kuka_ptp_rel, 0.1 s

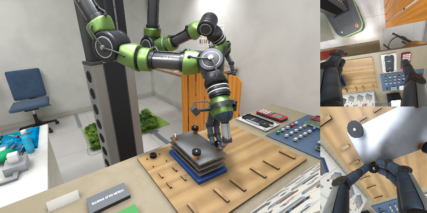R joints -26 21 65 -36 -67 -112, 595 -34 105, 0 0 -100, -84 54 1, 14, tips 0 -17 144, 12 12 144, -12 15 145. L joints 8 -17 127 -33 -86 -129, 371 320 221, 0 0 -100, 44 90 0, 126, tips 0 75 145, 12 -74 147, -12 -74 147. Torso joints 840. Base. Camera 857 -473 429, -71 60 -37, 66 75 -7

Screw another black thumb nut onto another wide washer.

R: PTP_REL {A1 -0.18, A2 1.44, A3 -2.28, A4 -0.70, A5 -3.27, A6 5.30}
R: GRIP(0.0)
